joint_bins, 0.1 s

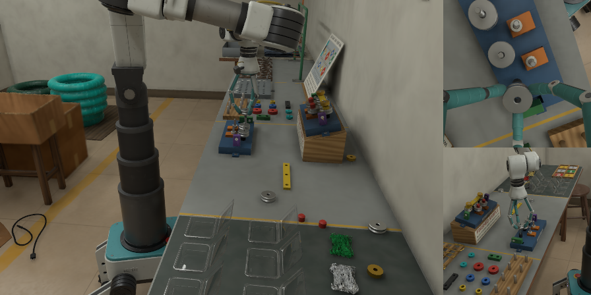R joints 78 15 -100 117 72 -84 -6, 405 97 93, 0 1 -100, -34 94 1, 33, tips 0 -23 198, 20 12 199, -20 12 199. Torso joints 397. Base. Camera 102 -1157 544, 15 89 -42, 99 -16 0

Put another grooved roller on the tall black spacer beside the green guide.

125 128 126 126 125 130 127 27 128 128 128 128 128 128 128 128 128 128 128 128 128
